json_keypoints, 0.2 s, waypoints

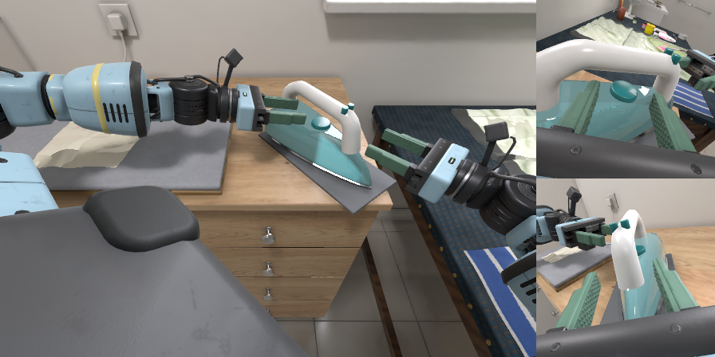R 594 173 109, -4 100 0, 100 4 -5, 58. L 557 347 115, 78 -60 -18, -59 -80 11, 55. Camera 189 57 404, 49 49 -72, 71 -71 0
{"right": {"points": [599.2, 53.1, 108.4, 554.9, 171.3, 110.3, 633.1, 174.7, 106.7]}, "left": {"points": [463.5, 419.0, 136.8, 534.7, 316.8, 119.4, 579.3, 377.0, 111.3]}}

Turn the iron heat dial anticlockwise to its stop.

{"right": {"points": [599.3, 52.8, 108.4, 554.7, 170.9, 110.3, 632.9, 174.4, 106.7]}, "left": {"points": [473.0, 427.4, 129.0, 533.4, 318.9, 109.0, 584.8, 373.9, 107.5]}}
